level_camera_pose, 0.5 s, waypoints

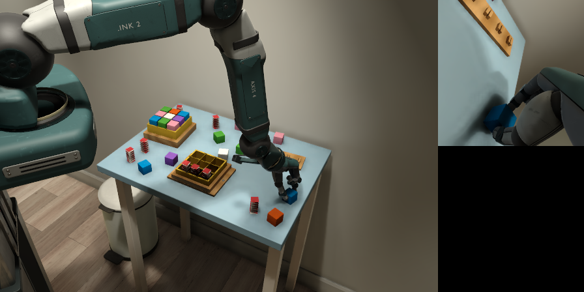R 214 714 766, 24 94 -23, 69 0 72, 15, tips 15 25 124, 15 66 125, 6 44 68. Base. Camera 743, 1 59 81, 100 -2 0
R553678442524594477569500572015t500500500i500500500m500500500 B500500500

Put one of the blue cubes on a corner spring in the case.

R553679442548583472549500587000t500505499i500495499
